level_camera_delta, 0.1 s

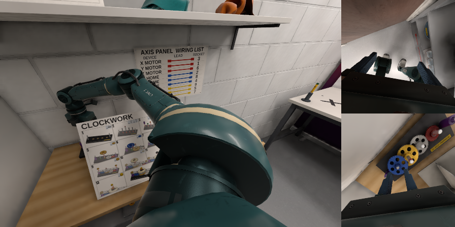R -413 422 444, 0 100 0, 99 0 -14, 31. L -284 648 -115, -8 99 8, 18 -7 98, 110. Base. Head -72 34. Camera 1313, 0 57 82, 100 0 0

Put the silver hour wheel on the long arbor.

R523471509500500500500 L500500500 B500500500 E501500
